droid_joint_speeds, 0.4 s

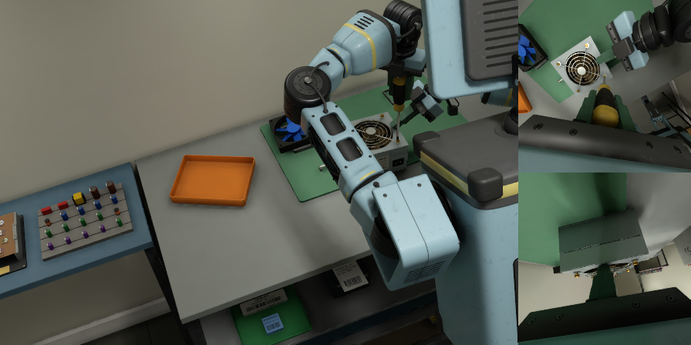R joints 82 24 -63 83 97 -58 -47, 553 21 113, 3 80 -60, -100 3 0, 0. L joints 129 16 -92 85 -74 94 25, 502 39 270, 0 -1 -100, -70 -72 0, 31. Torso joints 441. Base. Camera -572 575 1235, 69 -10 -71, -26 -96 -13

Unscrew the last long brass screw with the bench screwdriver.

[0.01, 0.00, 0.00, 0.01, 0.00, 0.00, 0.01, 1.00, -0.09, 0.00, 0.15, 0.02, -0.09, 0.10, -2.16, 1.00, -0.003, 0.000, 0.000, 0.000]
